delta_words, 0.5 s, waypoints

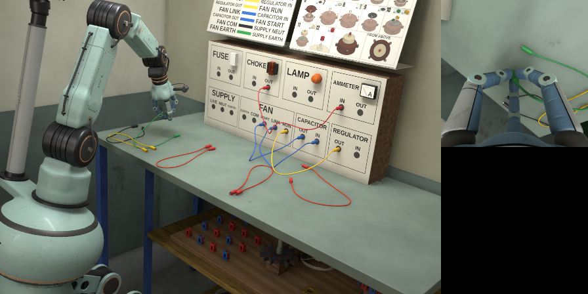R -164 551 1863, 21 94 25, -61 33 -72, 7, tips 0 -12 144, 9 4 145, -10 5 145. Base. Camera 630, 2 34 94, 100 -7 0

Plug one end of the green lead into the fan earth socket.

R left 27 up 157 near 90 tipaway 10 cw 7 tipright 10 close 7t500506497i484495491m516495491
